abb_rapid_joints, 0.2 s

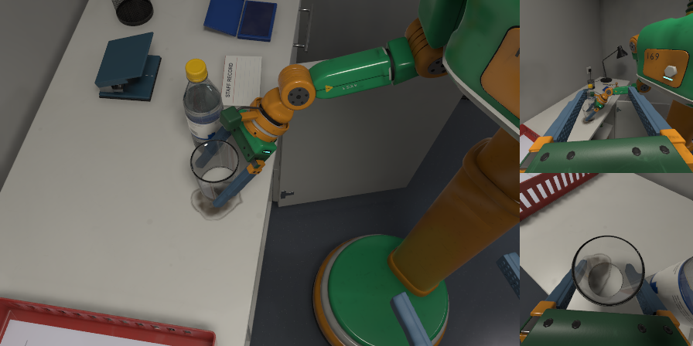R joints -19 -4 27 98 -153 39 -29, 346 -297 408, 69 -11 -72, -18 -98 -1, 75. L joints 41 46 -30 88 -38 89 -71, 313 66 763, -30 -95 -7, -95 30 6, 80. Torso joints 930. Camera 480 46 1113, -27 -38 -89, -81 59 -1
T_ROB_R: MoveAbsJ [-19.1,-3.5,27.2,98.2,-153.4,38.8,-28.9], vmax, fine, tool0;
T_ROB_R: g_MoveTo 75.0;
T_ROB_L: MoveAbsJ [40.8,46.3,-30.1,88.4,-38.0,89.1,-70.7], vmax, fine, tool0;
T_ROB_L: g_MoveTo 80.0;
Set_torso [930.0];

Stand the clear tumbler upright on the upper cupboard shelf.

T_ROB_R: MoveAbsJ [-22.0,-4.7,27.2,104.7,-153.9,42.3,-28.1], vmax, fine, tool0;
T_ROB_R: g_MoveTo 69.0;
T_ROB_L: MoveAbsJ [40.7,46.5,-30.0,88.6,-37.9,89.1,-70.7], vmax, fine, tool0;
